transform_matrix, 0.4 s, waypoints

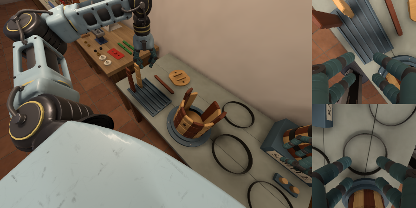R 370 -339 242, 0 0 -100, -99 13 0, 35, tips 19 -26 131, 19 26 131, -19 26 131, -19 -26 131. L 448 301 296, 0 -1 -100, 64 -77 1, 26, tips 19 21 131, 19 -21 132, -19 -21 131, -19 21 131. Base. Head 32 59. Camera 110 35 628, 43 27 -86, 52 -85 0
right matrix: -0.134 -0.991 -0.002 0.370 -0.991 0.134 0.004 -0.339 -0.003 0.003 -1.000 0.242; gripper: 0.035; thumb: 0.019 -0.026 0.131; index: 0.019 0.026 0.131; middle: -0.019 0.026 0.131; ring: -0.019 -0.026 0.131
left matrix: 0.769 0.639 0.004 0.448 0.639 -0.769 -0.007 0.301 -0.002 0.008 -1.000 0.296; gripper: 0.026; thumb: 0.019 0.021 0.131; index: 0.019 -0.021 0.132; middle: -0.019 -0.021 0.131; ring: -0.019 0.021 0.131
base: 0.000 0.000 0.000
head: 0.551 1.035

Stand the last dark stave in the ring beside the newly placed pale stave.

right matrix: -0.134 -0.991 -0.002 0.370 -0.991 0.134 0.002 -0.338 -0.002 0.003 -1.000 0.242; gripper: 0.036
left matrix: 0.294 0.956 0.001 0.435 0.956 -0.294 -0.001 0.429 -0.001 0.001 -1.000 0.240
